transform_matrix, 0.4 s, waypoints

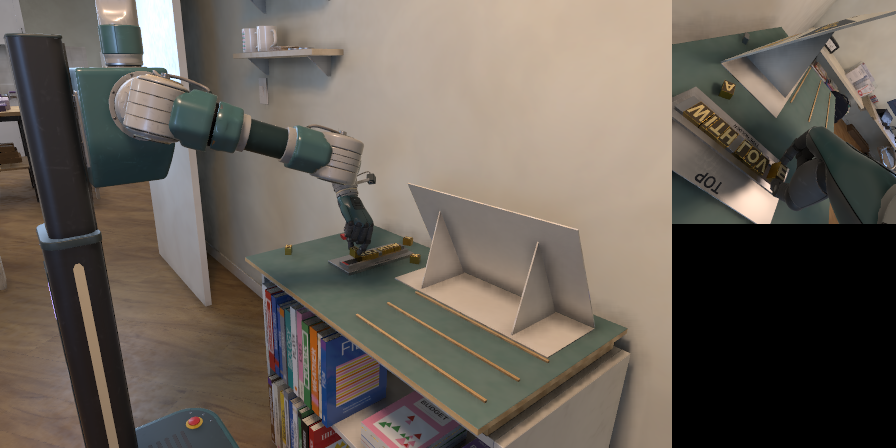R 544 -109 111, -17 9 -98, 0 -100 -9, 10, tips 16 30 124, 16 65 125, 6 45 63, -11 43 56, -22 41 51. Base. Camera -161 -1015 569, 55 77 -32, 81 -58 -1
matrix: 0.986 0.001 -0.165 0.544 0.016 -0.996 0.087 -0.109 -0.165 -0.088 -0.982 0.111; gripper: 0.010; thumb: 0.016 0.030 0.124; index: 0.016 0.065 0.125; middle: 0.006 0.045 0.063; ring: -0.011 0.043 0.056; little: -0.022 0.041 0.051
base: 0.000 0.000 0.000

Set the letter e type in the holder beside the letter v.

matrix: 0.987 0.000 -0.163 0.545 0.015 -0.995 0.094 -0.111 -0.162 -0.095 -0.982 0.095; gripper: 0.000; thumb: 0.017 0.041 0.121; index: 0.017 0.055 0.122; little: -0.021 0.041 0.051
